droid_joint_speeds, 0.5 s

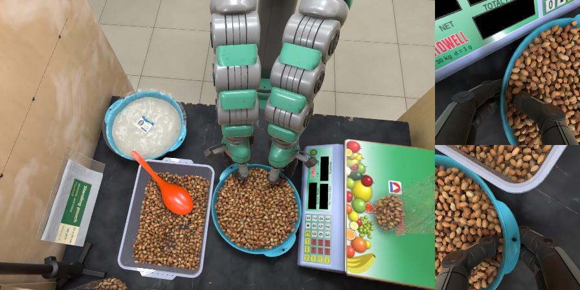R joints 0 23 -7 10 4 18 157, 859 -83 38, 28 3 -96, -78 -57 -25, 0, tips 0 -13 145, 12 2 145, -12 0 145. L joints -3 23 -10 9 -7 19 173, 863 40 40, 34 9 -94, 81 -54 24, 0, tips 0 7 146, 12 -7 147, -12 -6 147. Camera 1116 -62 832, -38 -10 -92, -14 99 -4

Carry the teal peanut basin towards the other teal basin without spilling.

[-0.03, -0.07, -0.01, 0.12, 0.08, -0.09, -0.03, 1.00, 0.000, 0.000, 0.000, 0.000, 0.000, 0.000, 0.000, 0.000, 0.000, -0.87, -0.08, 0.64, 0.13, -0.57, -0.09, -0.02, 1.00, 0.000, 0.000, 0.000, 0.000, 0.000, 0.000, 0.000, 0.000, 0.000]
